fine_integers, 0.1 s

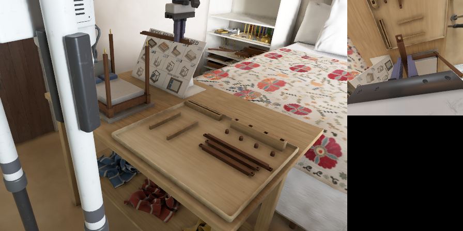R 705 -52 348, 0 0 -100, -97 26 0, 13. Base. Camera -175 -510 571, 77 40 -49, 49 -87 5
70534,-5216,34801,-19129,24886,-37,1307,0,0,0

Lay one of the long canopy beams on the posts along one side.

72015,1376,34701,-19127,24848,35,626,4,0,0
